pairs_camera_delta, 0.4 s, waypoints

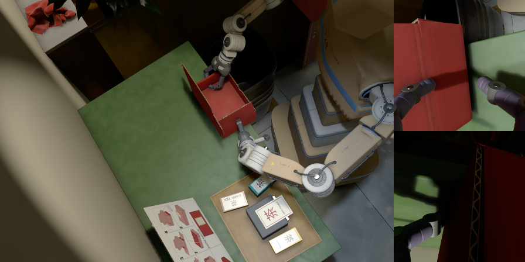R 56 -193 1856, -39 65 65, 65 70 -31, 3, tips 0 -16 143, 0 3 140. L 181 0 1704, -2 -39 92, 39 85 37, 49, tips 0 29 146, 0 -36 146. Base. Camera 2549, -14 -33 -93

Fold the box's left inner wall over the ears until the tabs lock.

R: position x=+9 y=+9 z=+9 rotation rx=-0.2 ry=+0.6 rz=-1.5 grip=-3 thumb thumb_x=+0 thumb_y=+30 thumb_z=-16 index index_x=+0 index_y=-28 index_z=-21 | L: position x=+9 y=+2 z=-24 rotation rx=-0.4 ry=+0.6 rz=-0.1 grip=+24 thumb thumb_x=+0 thumb_y=+0 thumb_z=+0 index index_x=+0 index_y=-23 index_z=+1 | base forward=+0 left=+0 turn_left=+0.0
